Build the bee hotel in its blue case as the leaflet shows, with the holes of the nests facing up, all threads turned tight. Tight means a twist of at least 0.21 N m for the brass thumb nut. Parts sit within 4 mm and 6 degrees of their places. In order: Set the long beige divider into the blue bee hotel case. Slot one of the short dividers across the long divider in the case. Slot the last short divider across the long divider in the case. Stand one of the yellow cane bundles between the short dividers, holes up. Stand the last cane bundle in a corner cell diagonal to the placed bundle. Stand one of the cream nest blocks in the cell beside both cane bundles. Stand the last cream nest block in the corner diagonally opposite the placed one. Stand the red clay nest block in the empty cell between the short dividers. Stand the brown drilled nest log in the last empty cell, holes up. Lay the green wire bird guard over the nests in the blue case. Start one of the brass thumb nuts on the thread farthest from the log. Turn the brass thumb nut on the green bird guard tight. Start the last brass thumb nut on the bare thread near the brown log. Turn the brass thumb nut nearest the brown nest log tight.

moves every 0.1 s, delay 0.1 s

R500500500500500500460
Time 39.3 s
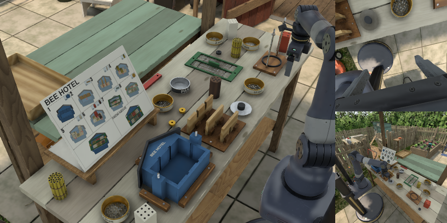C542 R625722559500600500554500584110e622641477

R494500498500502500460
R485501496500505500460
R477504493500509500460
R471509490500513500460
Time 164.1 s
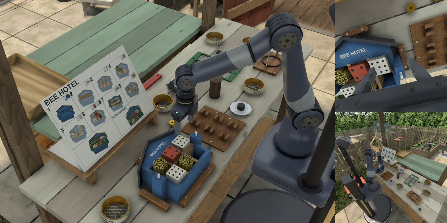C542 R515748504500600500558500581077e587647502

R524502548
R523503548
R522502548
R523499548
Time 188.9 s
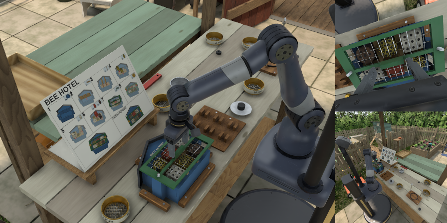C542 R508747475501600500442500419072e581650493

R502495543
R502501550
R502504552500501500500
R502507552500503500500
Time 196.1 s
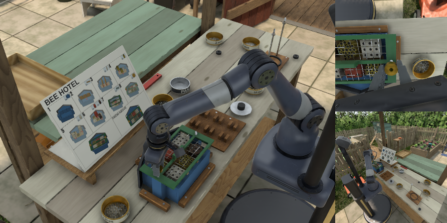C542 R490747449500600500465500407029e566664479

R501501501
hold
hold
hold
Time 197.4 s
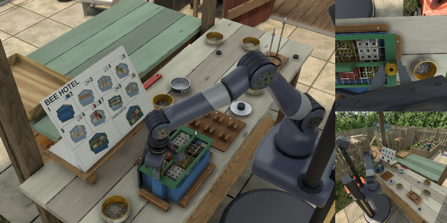C542 R490752449499600501464501407029e565665478

hold
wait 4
R501498500
R501497500
R501499500
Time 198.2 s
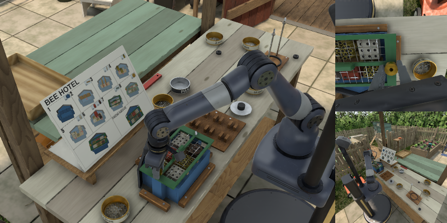C542 R490750449499600501464501407029e566665479

R501502501
R501504501
R501504501
R501505500
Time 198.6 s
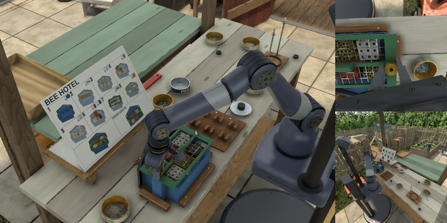C542 R490752449499600501464501407029e565665478

R501505500
hold
R501499500
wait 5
R500499500500522501500
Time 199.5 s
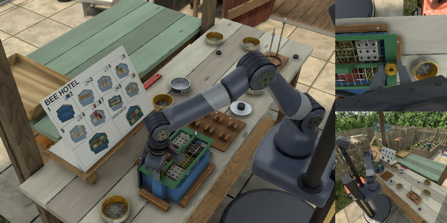C542 R490753449499600501464501407029e565665478

R500499500500545501500
R501499500500553501500
R501499501499553501500
R501499501499553501500
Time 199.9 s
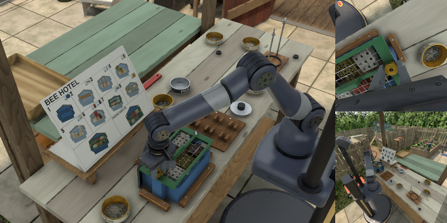C542 R490753449499600502422500438029e565665478

R501499501499553501500
R501499501499553501500
R501499501499551501500
R501499501499539501500
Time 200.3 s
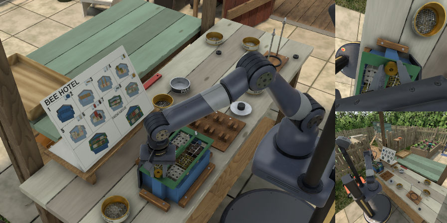C542 R490753449499600502401499513029e565666478

R502499501500525501500
R502499501500519501500
R502499501500517500500
R502499501500517500500
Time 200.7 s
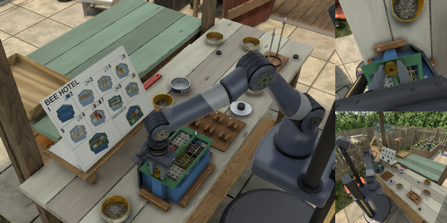C542 R490753449499600501417499556029e565665478

R502499501500520500500
R502499501500532500500
R502499500500545501500
R502499500499552501500
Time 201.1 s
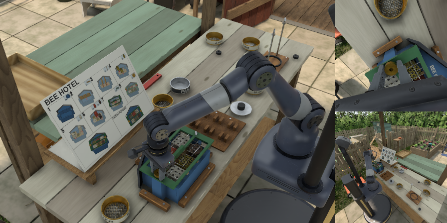C542 R490753449499600501443499582029e565666478

R502499500499553501500
R502499500499554500500
R502499500499553500500
R502499500499553501500
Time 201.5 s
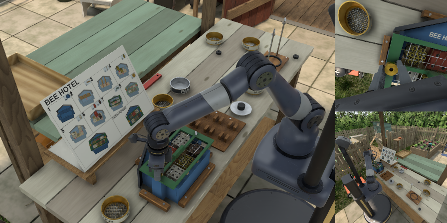C542 R490753449499600501519499598029e565665478

R502499500499553501500
R502499499499554501500
R502499499499553501500
R502499499498553501500
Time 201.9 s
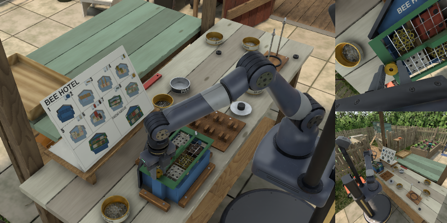C542 R490753449499600502585500553029e565665478

R501499499498553501500
R501499499499554501500
R501499499499553501500
R501499499499553502500
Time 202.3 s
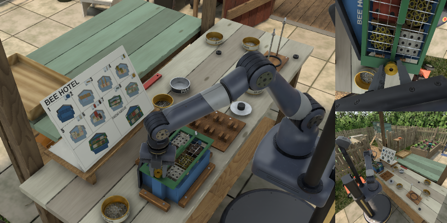C542 R490753449499600501597501476029e565666478

R501499499499550502500
R501499499500531501500
R501499499500511501500
hold
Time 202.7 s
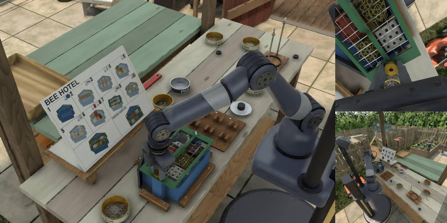C542 R490753449499600501561502421029e565665478

hold
R501499500500477500510
R501499499500456500508
R501499500501449500500
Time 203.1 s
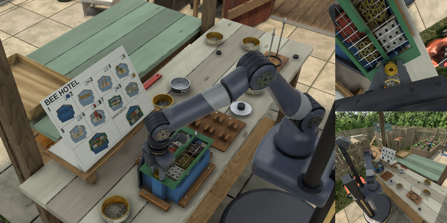C542 R490753449499600501570501428032e565665478

R501499501501448500500
R501499501500448500500
R501499500500448500500
R501499500501449500500
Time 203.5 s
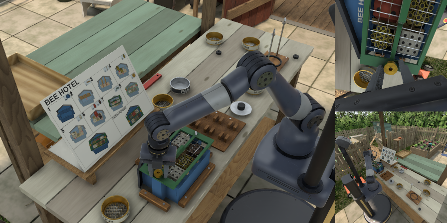C542 R490753449499600501600501498037e565665478

R501499500501449500500
R501499501501448499500
R501499501501448499500
R500499501500448499500
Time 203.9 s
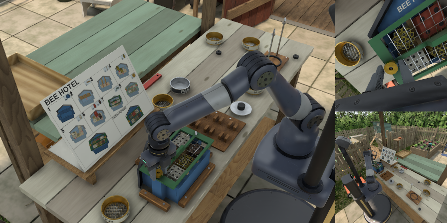C542 R490753449499600501572500569037e565665478

R501499501500449499500
R501499501500449500500
R501499500501448500500
R501499500501448500500
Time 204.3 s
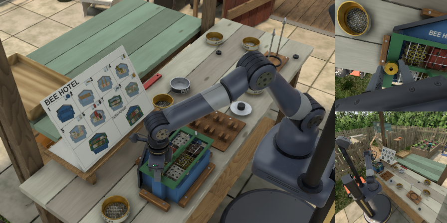C542 R490753449499600501502499600037e565665478

R501499500501448500500
R501499501501449499500
R501499501501449499500
R501500501500448500500
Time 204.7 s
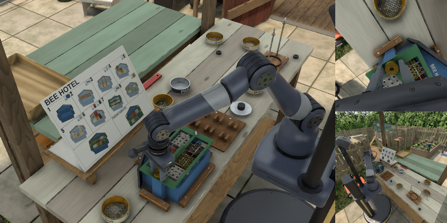C542 R490753449499600502431498572037e565665478

R501499501500449500500
R501499501501448499500
R501499500501449499500
R501499500500449500500
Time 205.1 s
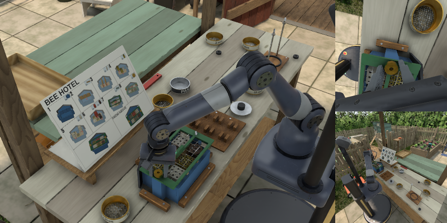C542 R490753449499600502400499501037e565665478

R501499501500449500500
R501499501501448500500
R501499501501452500500
R501499500500470500500
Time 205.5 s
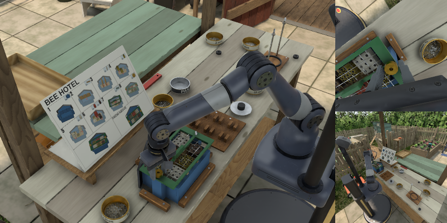C542 R490753449499600502428500431037e565665478

R501499500500490500500
hold
hold
R501499501499522500487
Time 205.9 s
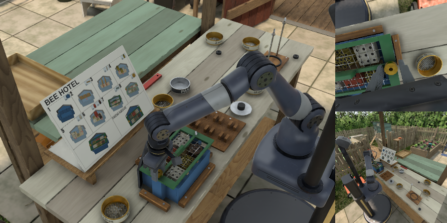C542 R490753449499600502449501414037e565665478

R501499501499544501500
R501500501499551501500
R501500500499551501500
R501500501499552501500
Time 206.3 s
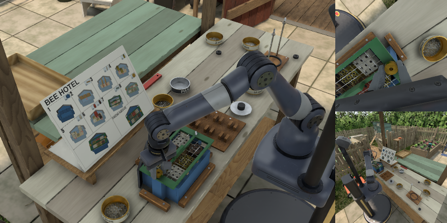C542 R490753449498600501413499451029e565665478

R501499501499552501500
R501499501499551501500
R501499501499552501500
R501499501499552501500
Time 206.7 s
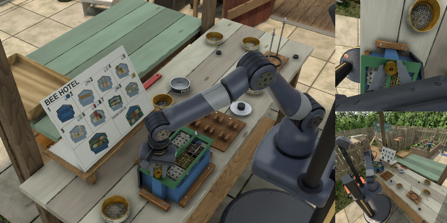C542 R490753449499600502404498527029e565665478

R501499501499549501500
R502499501500536501500
R502499501500524501500
R502499500500518500500
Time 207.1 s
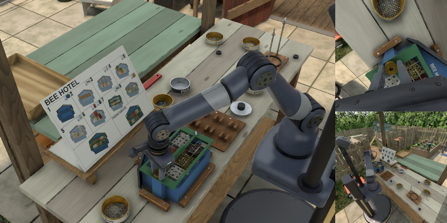C542 R490753449499600501443498582029e565665478

R502499500500517500500
R502499500500517500500
R502499501500519500500
R502499501500531501500
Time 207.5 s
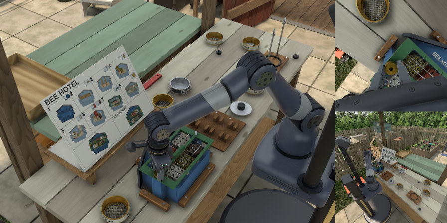C542 R490753449499600502467498594029e565665478

R502499501499544501500
R502499500499550501500
R502499500499552500500
R502499500499551500500
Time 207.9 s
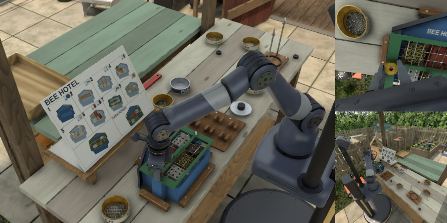C542 R490753449498600502527499596029e565665478

R502499500499551501500
R501499500499551501500
R501499500499552501500
R501499500499552501500
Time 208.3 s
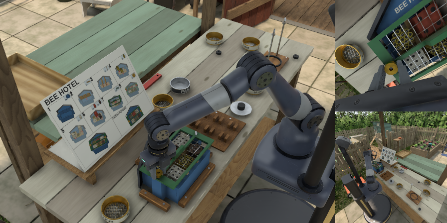C542 R490753449499600502587500550029e565665478

R501499500499551502500
R501499500499551502500
R501499500499552502500
R501499500499552502500
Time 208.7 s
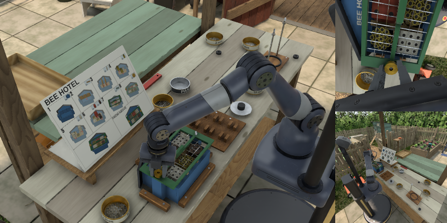C542 R490753449499600502597501474029e565666478

R501499500499548501500
R501499500500529501500
R501499501500510501500
hold
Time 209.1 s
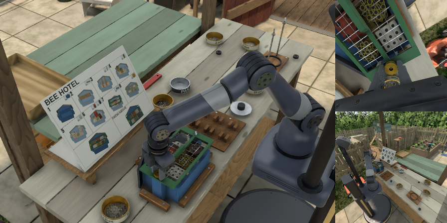C542 R490753449499600502561502421029e565665478

hold
hold
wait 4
R501499501501477500510
R501499501501454500508
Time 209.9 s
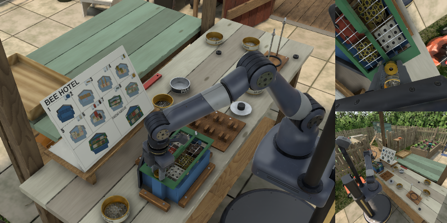C542 R490753449499600502564502423029e565665478

R501499501500447499500
R501499501500446499500
R501500501501446500500
R501499500501447500500
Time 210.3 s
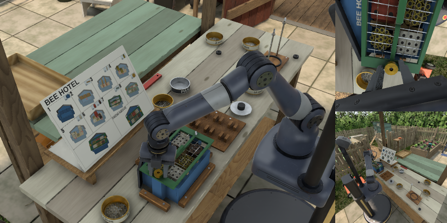C542 R490753449499600501600501492037e565665478

R501499500500446499500
R501499500500446499500
R501499501501446499500
R501499501501447499500
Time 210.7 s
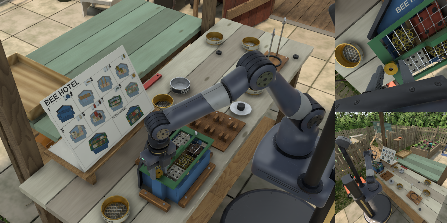C542 R490753449499600501574500567037e565665478

R501500500500446499500
R501500500500446500500
R501499501500447500500
R501499501501446499500
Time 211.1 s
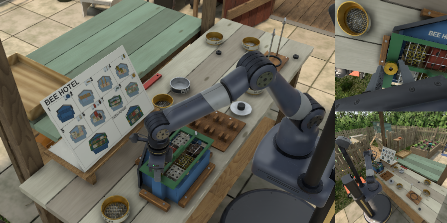C542 R490753449499600501501499600037e565665478

R501499501501446499500
R501499500500446499500
R501499501500447500500
R501500501501447500500
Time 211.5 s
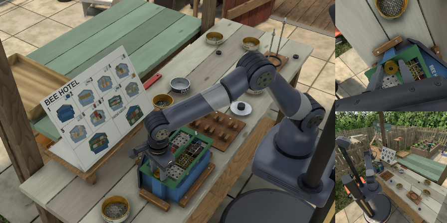C542 R490753449500600501428499569037e565665478

R501499500501446499500
R501499500501446499500
R501499501500447500500
R501499501500446500500
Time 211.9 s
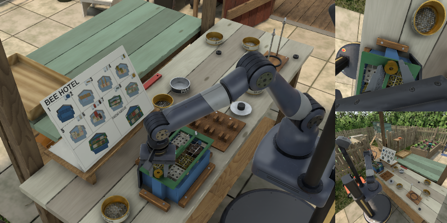C542 R490753449499600502400500495037e565666478

R501499501501446499500
R501500500501447499500
R501500500500447500500
R501499501500454500487
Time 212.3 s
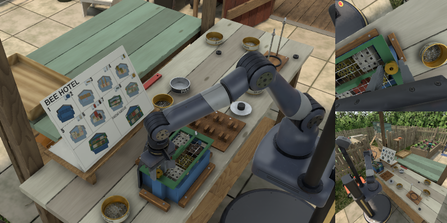C542 R490753449499600502436501424037e565665478

R501498501500492500500
R500499501500533500500
R501499502500551501500
R501499501499554501500
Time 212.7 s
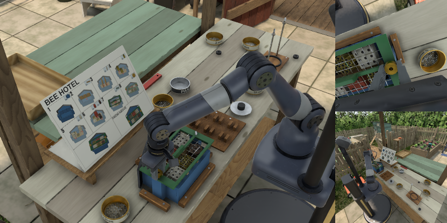C542 R490753449499600502431501427028e565665478

R501499501499554501500
R501499501500554501500
R501499501500554501500
R501499501499555501500
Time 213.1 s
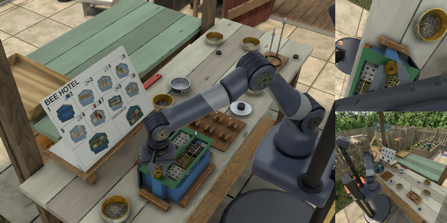C542 R490753449500600502400500501028e565666478

R501499501499553501500
R501499501500553501500
R501499501500554501500
R501499501500554501500
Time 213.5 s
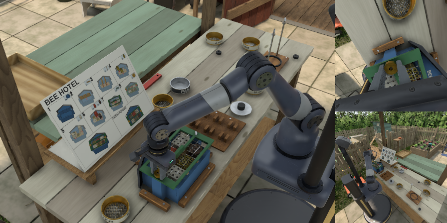C542 R490753449500600501433499574028e565666478

R501499501500553501500
R501499501500553501500
R501499501500554502500
R501499501500555502500
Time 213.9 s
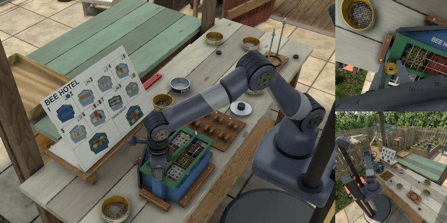C542 R490753449500600501507499600028e565666478

R501499501499554501500
R501499501499553501500
R501499502499554501500
R501499502499554501500
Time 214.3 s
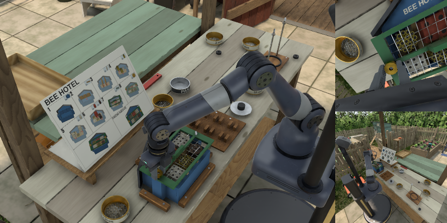C542 R490753449499600501578500563028e565665478

R501499502500554501500
R501499502500554501500
R501499502500554501500
R501499502500551501500
